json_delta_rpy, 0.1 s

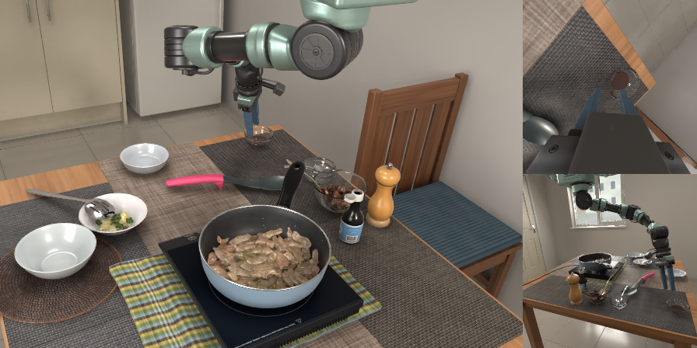R 540 -159 85, 22 -26 -94, 60 -72 34, 35. Camera -597 523 757, 72 -46 -53, -50 -86 7

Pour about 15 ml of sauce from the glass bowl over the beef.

{"arm": {"position": {"x": 3.3, "y": -3.6, "z": -11.1}}}
